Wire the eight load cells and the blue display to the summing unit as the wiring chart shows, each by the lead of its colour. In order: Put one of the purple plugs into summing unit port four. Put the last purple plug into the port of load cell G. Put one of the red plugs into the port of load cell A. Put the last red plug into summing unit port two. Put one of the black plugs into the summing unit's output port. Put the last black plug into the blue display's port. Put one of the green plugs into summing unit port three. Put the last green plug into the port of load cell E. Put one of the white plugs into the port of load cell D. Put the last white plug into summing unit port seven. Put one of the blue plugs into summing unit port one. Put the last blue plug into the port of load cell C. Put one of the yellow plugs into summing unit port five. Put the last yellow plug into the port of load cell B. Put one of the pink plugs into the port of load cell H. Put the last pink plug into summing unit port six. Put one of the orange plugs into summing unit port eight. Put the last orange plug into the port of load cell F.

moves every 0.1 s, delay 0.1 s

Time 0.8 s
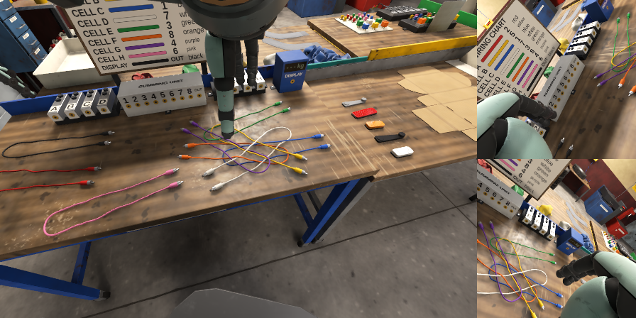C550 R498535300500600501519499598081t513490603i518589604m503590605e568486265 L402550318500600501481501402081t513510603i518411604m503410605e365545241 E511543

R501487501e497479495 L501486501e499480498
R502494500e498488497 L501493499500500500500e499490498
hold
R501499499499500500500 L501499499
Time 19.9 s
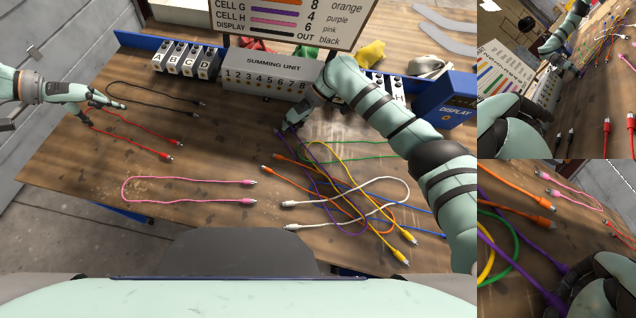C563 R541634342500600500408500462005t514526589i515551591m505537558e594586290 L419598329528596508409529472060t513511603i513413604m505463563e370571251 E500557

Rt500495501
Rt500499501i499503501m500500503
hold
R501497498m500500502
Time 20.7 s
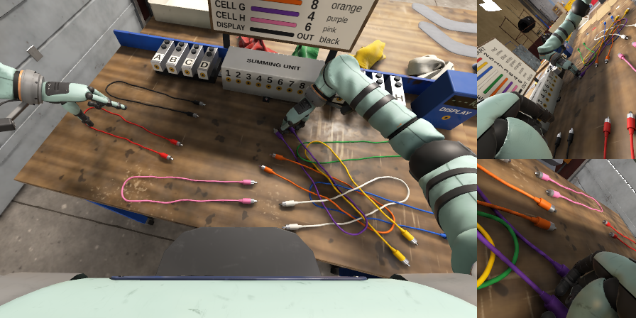C563 R541633342500600500408500462011t514522591i514556592m505537562e594586290 L419598329528596508409529472060t513511603i513413604m505463563e370571251 E500557

Rt500502500i501494500
Ri501494500
Rt500502500i501494500
Rt500502498i500496497
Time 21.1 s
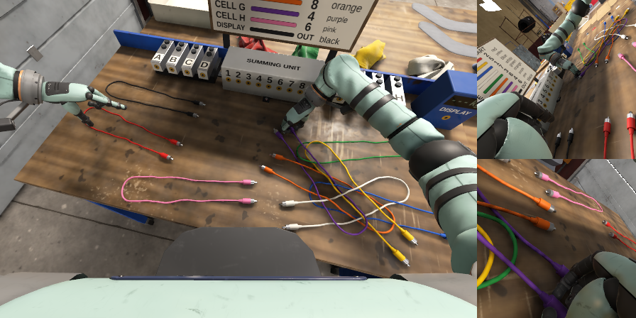C563 R540633342500600500408500462005t515526591i516549592m505537562e594586290 L419598329528596508409529472060t513511603i513413604m505463563e370571251 E500557

R501499499t501510494i502490493m500500498
Rt502518489i503484487m500500497
Rt502519489i503483487
Rt503520489i502481487m500500497
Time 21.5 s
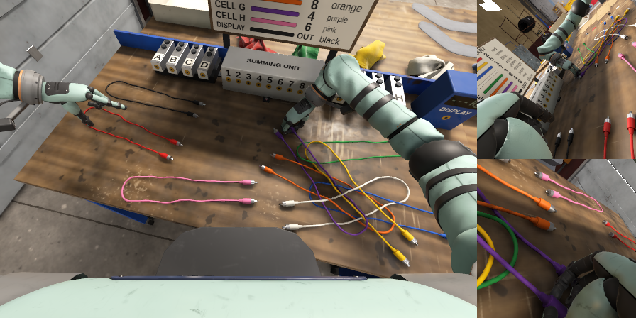C563 R541633342500600500408500462003t515527590i518547591m505537561e594586290 L419598329528596508409529472060t513511603i513413604m505463563e370571251 E500557

Rm500500497
Ri504481486
Rt503520488m500500497
hold
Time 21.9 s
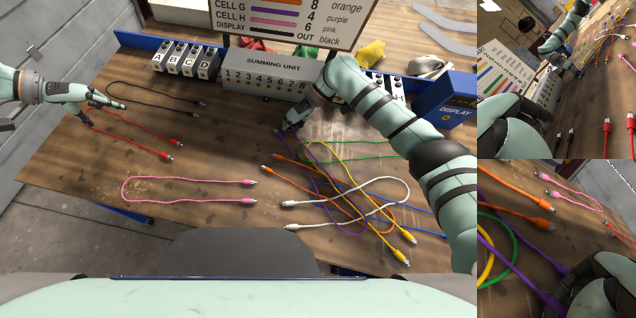C563 R541633342500600500408500462003t515527590i515547592m505537557e594586290 L419598329528596508409529472060t513511603i513413604m505463563e370571251 E500557

hold
R501489499m500500498
R501477499
R500465499
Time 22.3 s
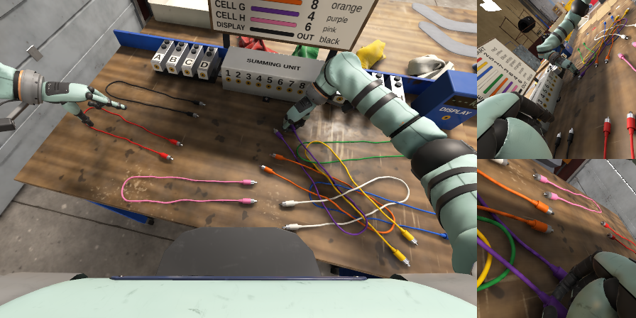C563 R541630342500600500408500462003t515527590i515547592m505537555e595585290 L419598329528596508409529472060t513511603i513413604m505463563e370571251 E500557

R500455498502501501500m500501498
R500445497507503504500
R500439496512505506500
R500437495516506506500e521486490
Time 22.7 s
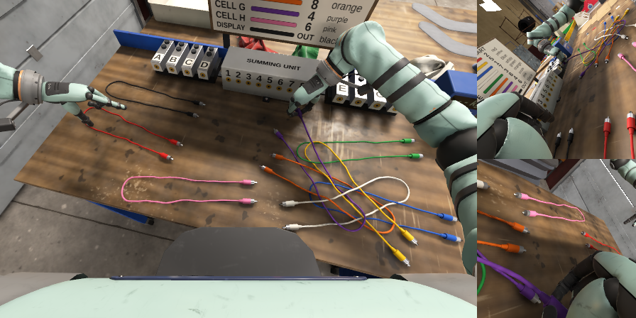C563 R540609342497600508406500465003t515527590i515547592m505538553e601577290 L419598329528596508409530472060t513511603i513413604m505463563e370571251 E500557

R500437494518506506500
R500437494518506506500
R499436494519507506500
R499437495519507506500
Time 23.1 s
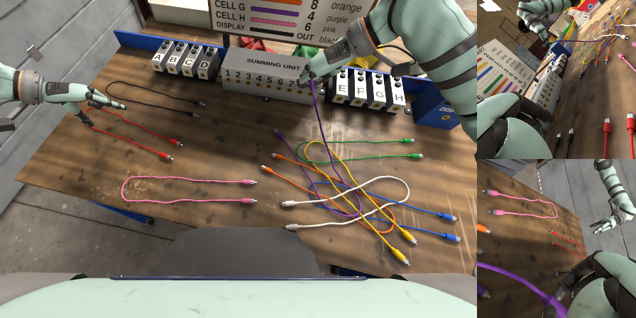C563 R540582341491593535403501474003t515527590i515547592m505538553e610570286 L419598329528596508409530472060t513511603i513413604m505463563e369571251 E500557

R499437495519506505500e507482499
R498437494518506504500e504481502
R498439494517506504500
R498443495515504503500
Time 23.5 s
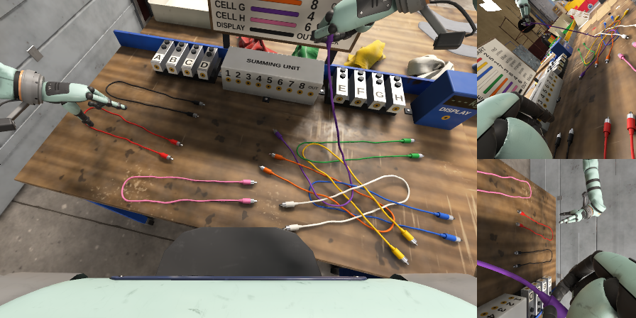C563 R539554340491579561401500484003t515527590i515547592m505538553e614561285 L419598329528596508409529472060t513511603i513413604m505463563e369571251 E500557

R498448495514503502500
R498452495512503502500
R498455495511503502500e495480507
R498455495510502502500
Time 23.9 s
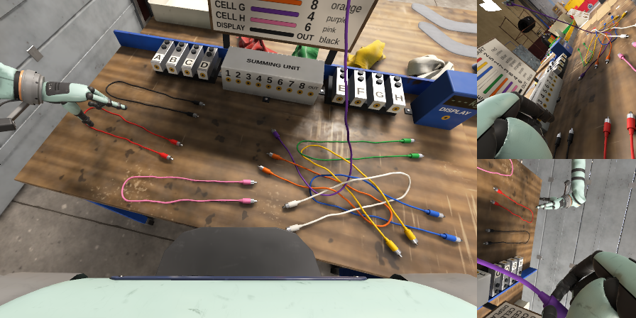C563 R538532338492565576401500489003t515527590i515547592m505538553e614550287 L419598329528596508409529472060t513511603i513413604m505463563e369571251 E500557

R498455494509502501500
R498455494509502501500
R497455494510501501500
R497456494510501501500
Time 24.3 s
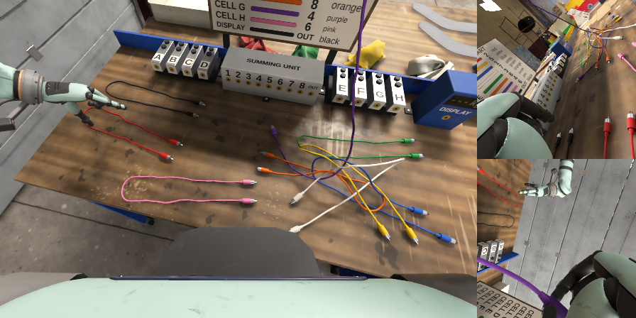C563 R536512337493554584400500492003t515527590i515547592m505538553e612539289 L419598329528596508409529472060t513511603i513413604m505463563e369571251 E500557

R498456495509502501500e489480507
R498455495509502501500
R497455495509501500500
R498455494509501500500
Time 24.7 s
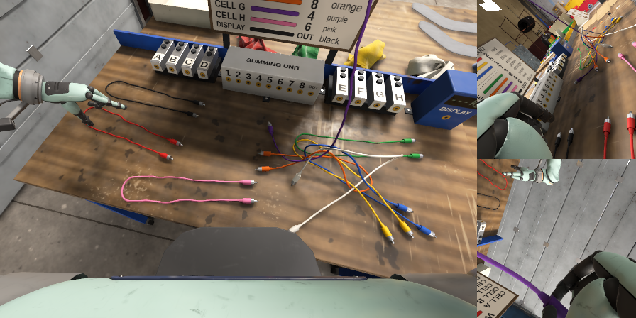C563 R535492335495542591400500495003t516527590i515547592m505538553e607528292 L419598329528596508409529472060t513511603i513413604m505463563e369571251 E500557

R498455494510502501500
R498456494510502501500
R498456495509501501500
R499456496508501501500
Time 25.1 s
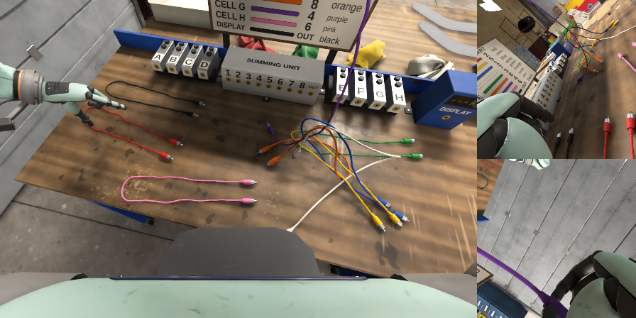C563 R534473334497530595400500497003t516527590i515547592m505538553e602517292 L419597329528596508409529472060t513511603i513413604m505463563e369571251 E500557

R499457496507501500500e481479502
R500459496507501500500
R500461497507500501500
R501461498506500501500
